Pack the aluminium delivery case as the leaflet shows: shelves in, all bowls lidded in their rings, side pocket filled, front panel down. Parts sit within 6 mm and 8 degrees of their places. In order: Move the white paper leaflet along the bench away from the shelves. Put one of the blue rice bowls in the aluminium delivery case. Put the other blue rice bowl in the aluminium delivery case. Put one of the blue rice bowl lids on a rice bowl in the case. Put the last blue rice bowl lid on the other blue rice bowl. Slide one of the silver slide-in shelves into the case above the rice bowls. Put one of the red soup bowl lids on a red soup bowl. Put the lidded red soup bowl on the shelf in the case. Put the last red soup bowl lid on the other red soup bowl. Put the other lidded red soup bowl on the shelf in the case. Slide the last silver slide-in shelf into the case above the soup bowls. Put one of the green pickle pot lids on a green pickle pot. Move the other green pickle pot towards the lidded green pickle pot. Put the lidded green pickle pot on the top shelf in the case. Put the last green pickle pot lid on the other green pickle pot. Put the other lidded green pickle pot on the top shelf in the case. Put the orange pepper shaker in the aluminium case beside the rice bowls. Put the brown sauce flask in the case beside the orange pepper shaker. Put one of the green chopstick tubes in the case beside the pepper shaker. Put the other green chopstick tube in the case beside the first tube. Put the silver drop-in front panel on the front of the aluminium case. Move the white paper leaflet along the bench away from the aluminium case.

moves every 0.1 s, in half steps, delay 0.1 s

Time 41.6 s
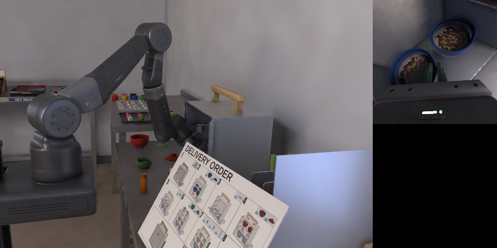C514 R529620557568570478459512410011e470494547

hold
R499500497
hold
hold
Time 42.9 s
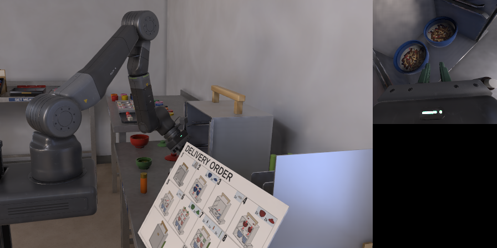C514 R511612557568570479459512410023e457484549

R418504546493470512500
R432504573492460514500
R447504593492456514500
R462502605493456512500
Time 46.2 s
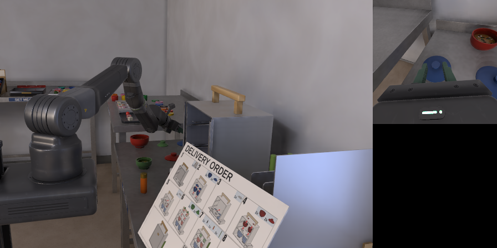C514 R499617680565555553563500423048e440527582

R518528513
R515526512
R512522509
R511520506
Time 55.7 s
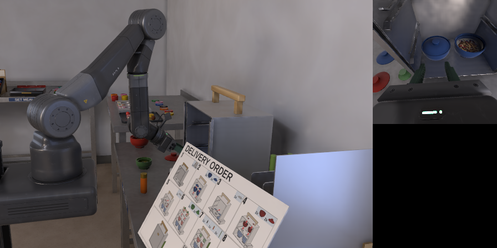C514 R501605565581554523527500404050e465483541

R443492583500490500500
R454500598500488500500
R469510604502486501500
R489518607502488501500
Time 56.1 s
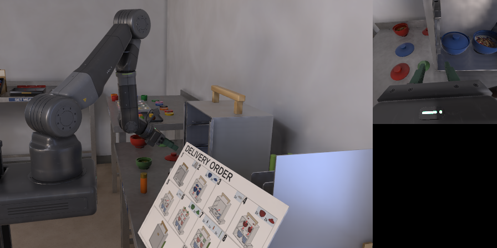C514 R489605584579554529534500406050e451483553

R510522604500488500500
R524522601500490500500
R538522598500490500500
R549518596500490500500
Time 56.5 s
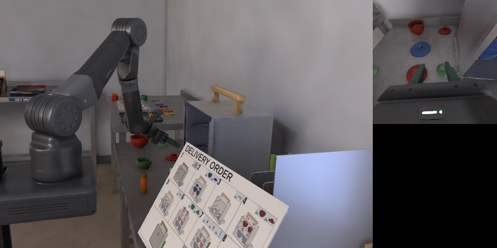C514 R492610607576554535541500409050e447489561

R558514588502492501500
R561506581
R562500573
R552496556501498498500
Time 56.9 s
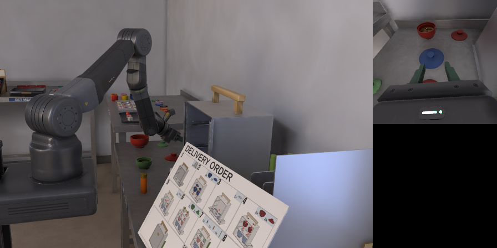C514 R505613627575555538545500411050e451498565

R536494535
R520494514
hold
hold
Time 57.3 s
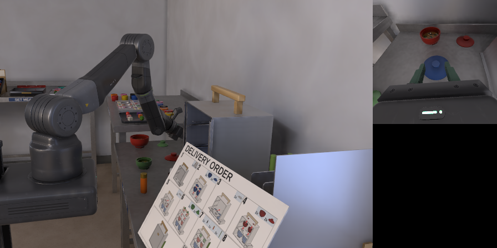C514 R511613634575554539546500411050e453503567

hold
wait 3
R507508503
R517520506
R524530509
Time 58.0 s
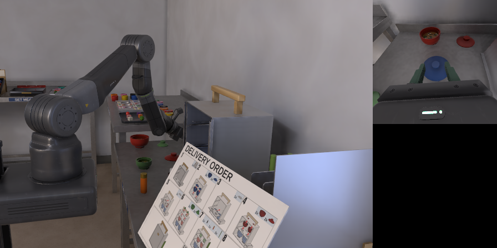C514 R513614634575554539546500411050e454504567

R525532512
R524532511
R520530510
R517526506
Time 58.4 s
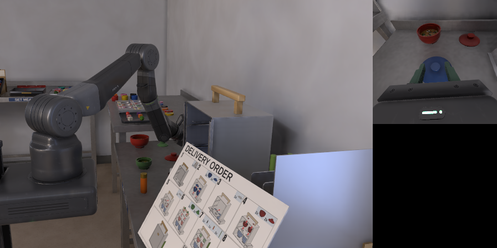C514 R518622637575554539546500411050e457512569

R513522505
R511518504
R507514503
R504508501
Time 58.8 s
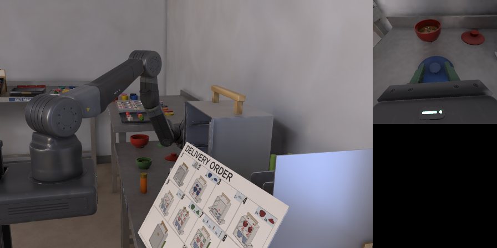C514 R521627639575554539546500411050e460518570

hold
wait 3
R499498497500500500460
R499498497500500500460
R499496497500500500460
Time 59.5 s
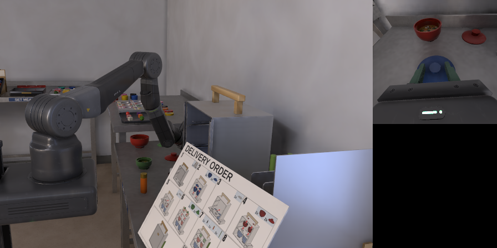C514 R522628639575554539546500411050e460519570

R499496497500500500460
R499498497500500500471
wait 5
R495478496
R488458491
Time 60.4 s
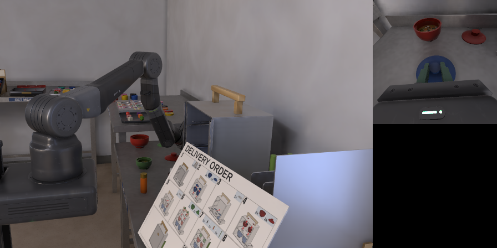C514 R522628639575554539546500411028e460519570

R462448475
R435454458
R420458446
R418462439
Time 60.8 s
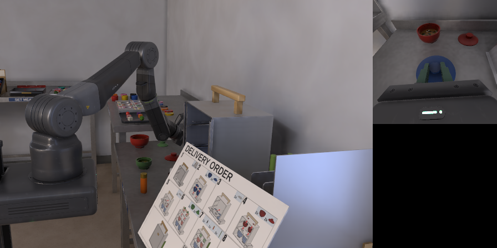C514 R514619634575554539546500411028e456508568

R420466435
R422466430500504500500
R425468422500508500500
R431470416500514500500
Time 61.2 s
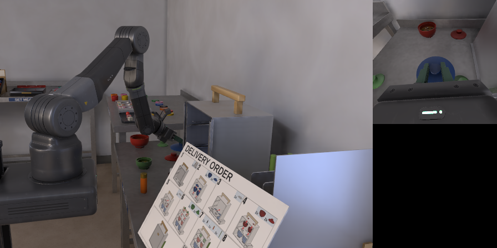C514 R497611621575554538546500411029e447495564

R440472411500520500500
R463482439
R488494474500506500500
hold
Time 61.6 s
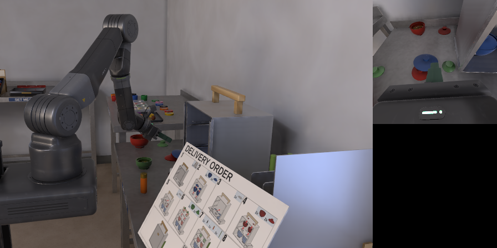C514 R484605605578554531537500407000e439486562

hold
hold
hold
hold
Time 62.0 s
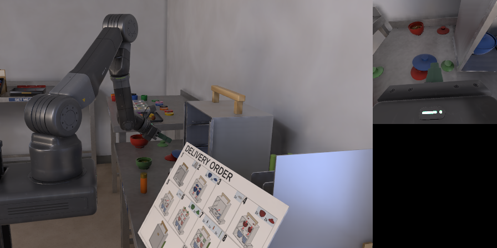C514 R484606604578554530536500407000e439486562

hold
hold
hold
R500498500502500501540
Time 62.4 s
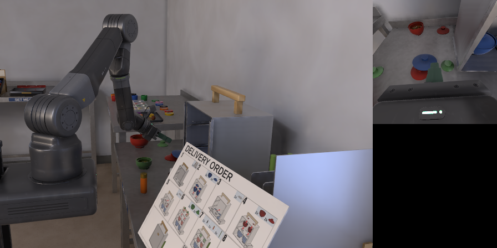C514 R484606604578554530536500407000e439486562

R507498509502504507540
R517500522501510513540
R524500533502516518540
R526500540502518522540
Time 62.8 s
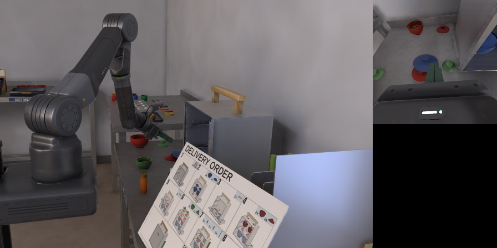C514 R486606607577558528532503405010e439486562

R527500542502518524500
R527500540502518522500
R523500534503516520500
R515500527503512516500
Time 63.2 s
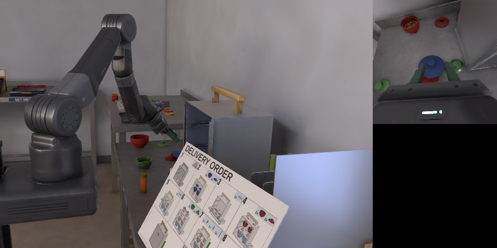C514 R493606616569570519518508402050e437486563

R508500514
R501498503501502503500
hold
hold
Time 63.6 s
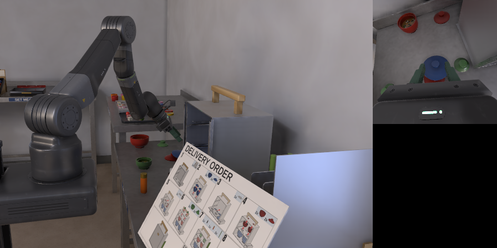C514 R495607620564575516512510401050e437488564

hold
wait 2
R506512500
R512526502
R518536505
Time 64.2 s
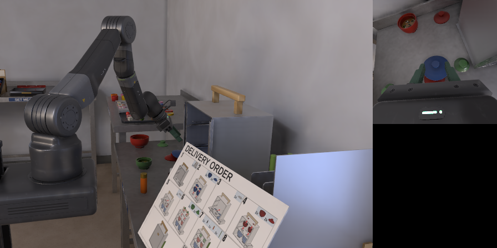C514 R495608620564575516512511401050e437488565

R519540505498500499500
R518538505
R514534503
R512530502
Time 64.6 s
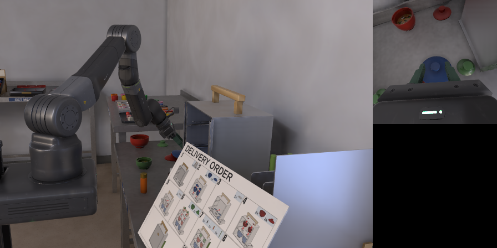C514 R499616622564575515512509401050e441496568

R508526501
R504522501
R504516501
R503510499
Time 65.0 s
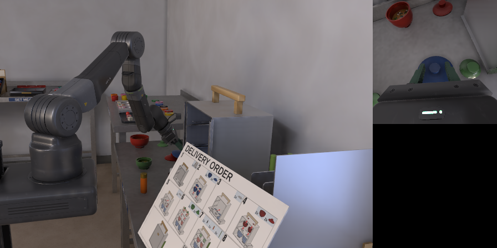C514 R502623622565575515512510401050e444501571

hold
hold
hold
R498496499500500500460
R498496499500500500460
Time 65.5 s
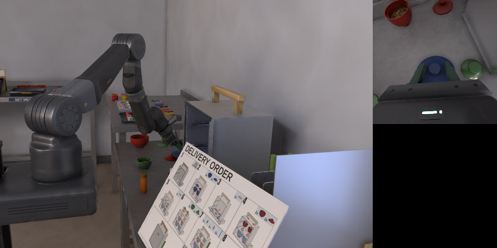C514 R502624622564575515512510401050e444503571

R499498497500500500460
hold
R499498497500500500471
hold
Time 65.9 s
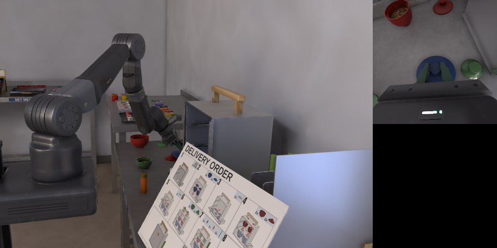C514 R502624623564575515512509401028e444503571

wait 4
R499478497501500498500
R495460496500502496500
R483452494496504483500
R469454492494506472500
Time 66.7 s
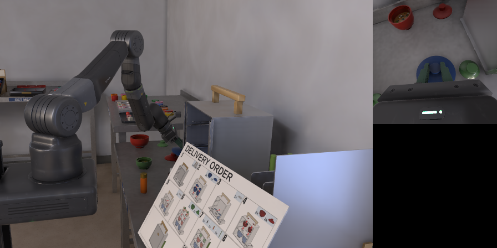C514 R501619622567573514511508401028e443500570

R457456488493508467500
R455458479493510467500
R453464450494508476500
R451470420498506489500
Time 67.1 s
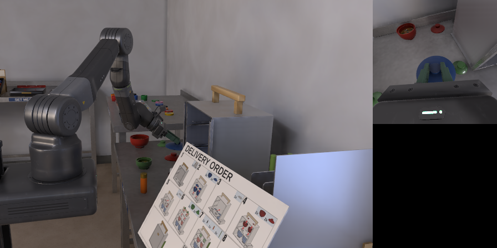C514 R492610619582557506506501400028e433498573

R451474402499508497500
R454480397500514500500
R459484393500520500500
R470484388499522502500
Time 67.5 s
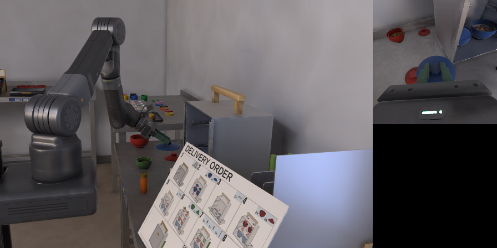C514 R482605598584554499499501400028e427489569

R487482386499522502500
R507480385500522500500
R525478388500522500500
R539476393500520500500
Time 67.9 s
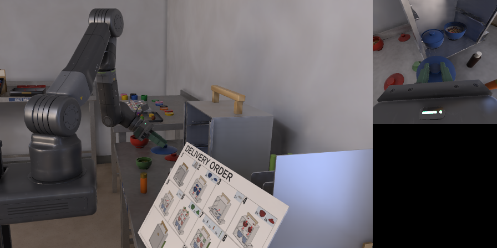C514 R481601574583554486483501401028e426482563

R547476398500520500500
R554478403500518500500
R558480404500516500500
R560482405500514500500
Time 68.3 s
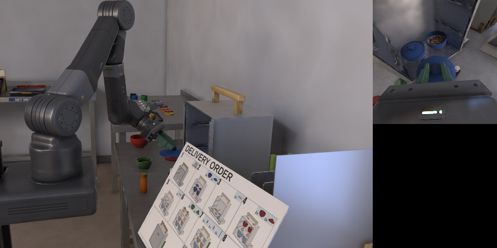C514 R492596552580555475470501405028e437476553

R558486409498514499500
R553492415498514499500
R543496433500510500500
R528496453500506500500
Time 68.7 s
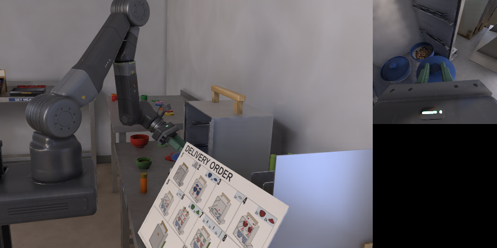C514 R504594533577554467460500408028e451473541

R511498476
R501498492
hold
hold
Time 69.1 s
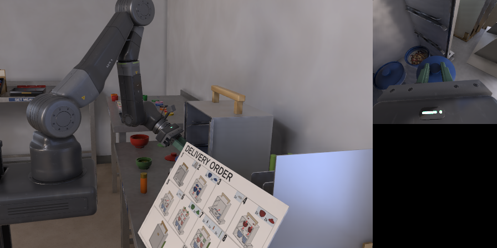C514 R507594529576554465459500409028e455473536

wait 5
R500500500
hold
hold
hold
R515504501
R532508506
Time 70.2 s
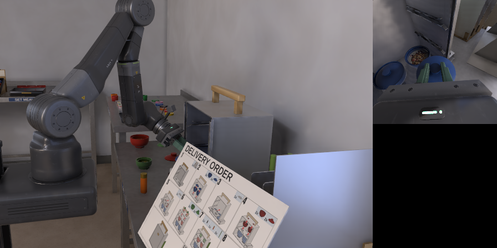C514 R507594529576554465459500409028e456473537

R546514509
R550514510
R551514511
R551514511
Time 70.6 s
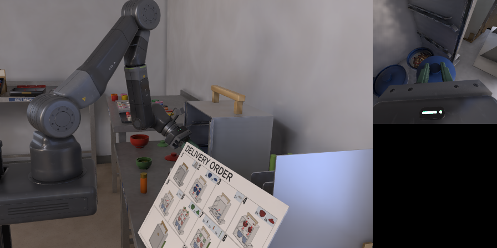C514 R516597531576555465458500409028e461476536

R551516511
R552516509
R551518506
R551518506
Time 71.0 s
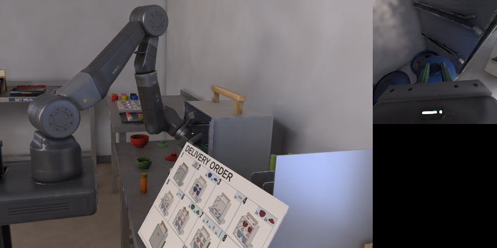C514 R528601534576555465459499409028e468482536

R551520506
R549520506
R544516504
R533514502
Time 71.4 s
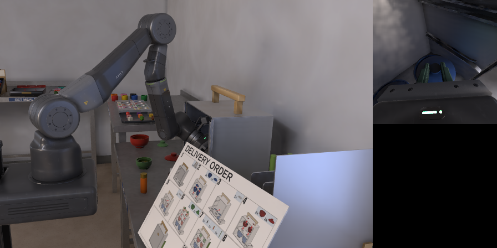C514 R539606536576555465459500409028e474488535

R519514501
R504516500
R498514499
R498512499
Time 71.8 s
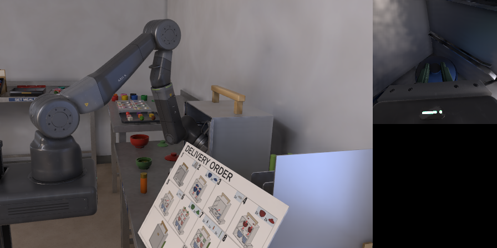C514 R544609536576555465459500409028e478492535

R498508499
hold
hold
R499500497500500500512
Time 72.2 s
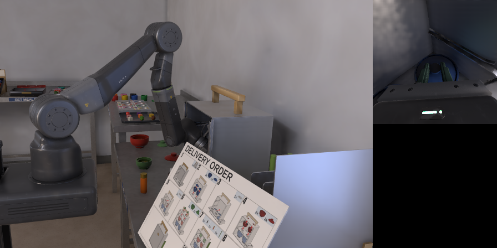C514 R544611536577554465459500409028e479493536

hold
hold
hold
hold
hold
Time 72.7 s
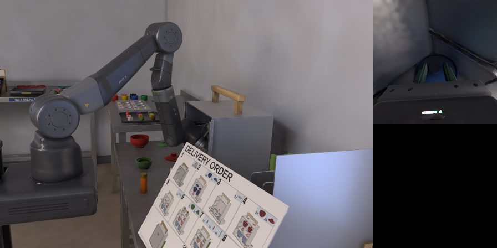C514 R544611536576554465459500409040e479494535

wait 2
R488484504
R474470507
R452470509
R436478510
R422488507
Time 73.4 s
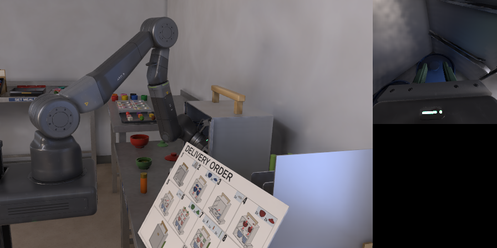C514 R539607538577554465459500409040e474489537

R416496507
R412500505500502500500
R413498503
R416488496505506498500
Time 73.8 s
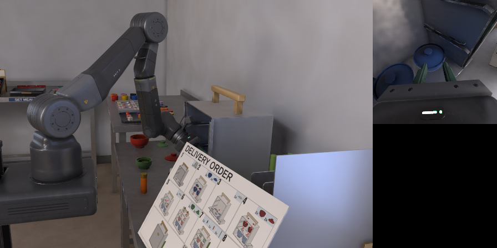C514 R521606540576554465459500409040e465485543

R425474484512514496500
R454452463524528492500
R484434445533540487500
R499432435538546484500
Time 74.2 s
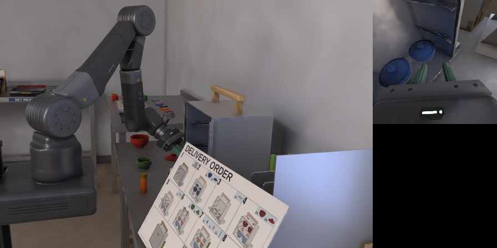C514 R506600536575555462449511415040e454478545

R499438435539546483500
R498446437537548482500
R497452439537548482500
R499456442537548482500
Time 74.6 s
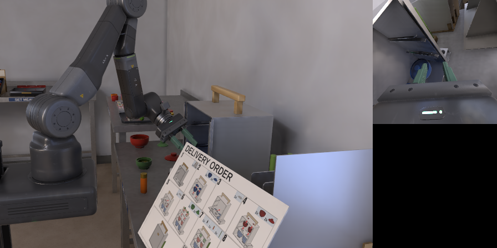C514 R506586523567558454427540444040e449466531

R498460444535548481500
R497466445535548481500
R498470448535548481500
R499474451533550480500
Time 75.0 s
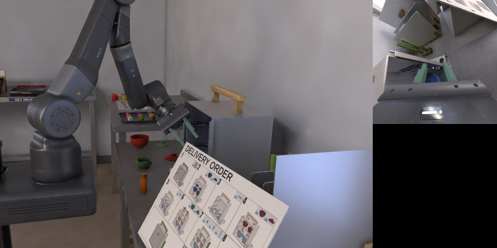C514 R506578511557563448421560487040e444458520

R498478454532550478500
R501480458532550478500
R502482460531550480500
R504484461531550480500
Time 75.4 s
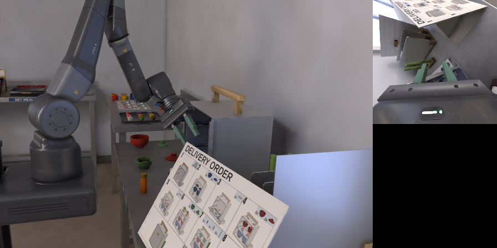C514 R506573501548569445435570531040e440453511

R503486463529550479500
R506488466529552479500
R508490469529552479500
R509490471527552478500
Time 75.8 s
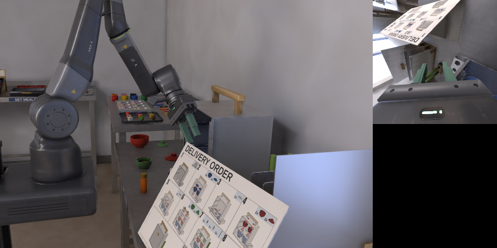C514 R507570493537575445466566567040e438451505

R512492473527552478500
R514494473527552478500
R516494476527552480500
R517494477527552480500
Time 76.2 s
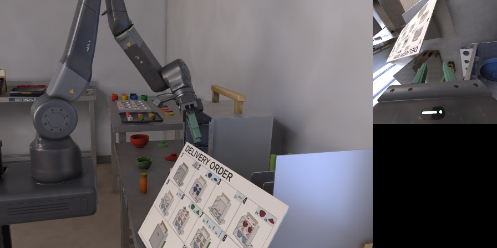C514 R510569487529581449507551585040e438450501

R519496477527552480500
R521498478527552480500
R524498481525554479500
R526498482524554481500
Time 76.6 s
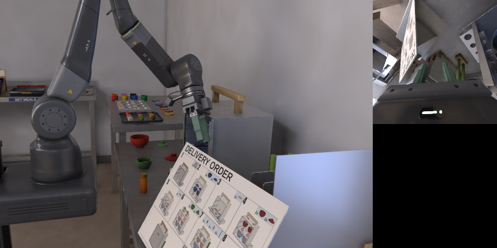C514 R514568482522587456547530583040e440450497

R529498481526554482500
R530500482526554482500
R532500482524554481500
R535500481524554481500
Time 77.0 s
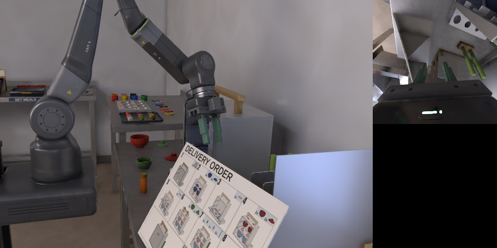C514 R521568478518592465580506559040e443451494

R535500481526554482500
R537500482525554484500
R539500481525554484500
R541502481525554484500
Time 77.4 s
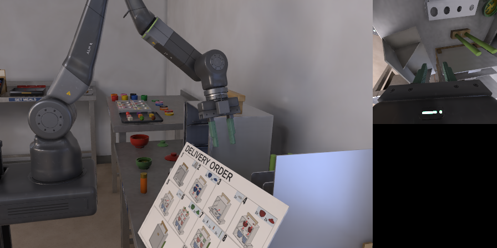C514 R529568474518595476597487521040e448453491

R541502481527554485500
R544502480527554485500
R545502478526554487500
R545502478528554487500
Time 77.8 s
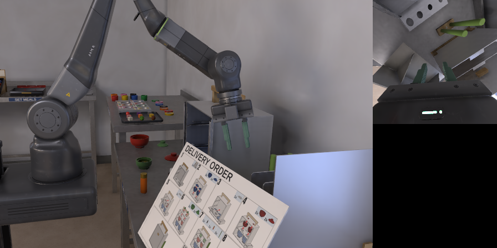C514 R539569470522597487594476476040e454456487

R545502478528554487500
R546502479528554487500
R546502479530554488500
R545502478530554488500
